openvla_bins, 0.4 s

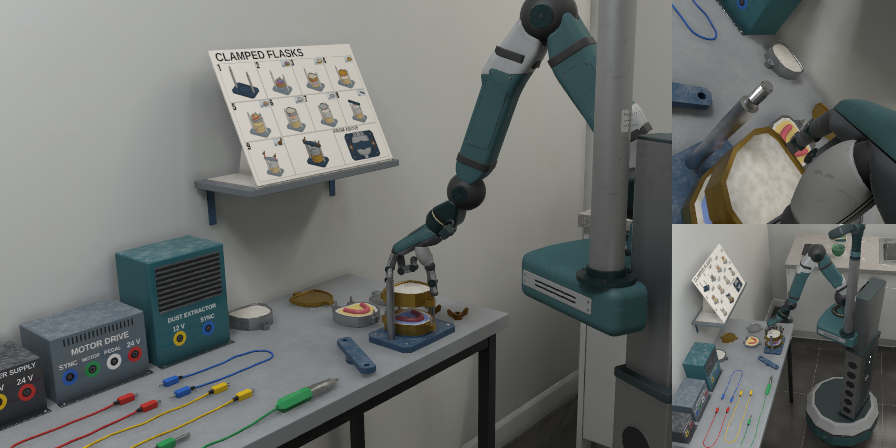R 156 129 1596, 4 97 25, -87 -9 48, 59, tips 16 -3 125, 16 96 126, 6 45 63. Base. Camera 615, -4 -97 -23

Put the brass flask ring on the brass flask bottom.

128 139 130 128 128 128 117 128 128 128 128 128 128 128 128 128 128 128 128
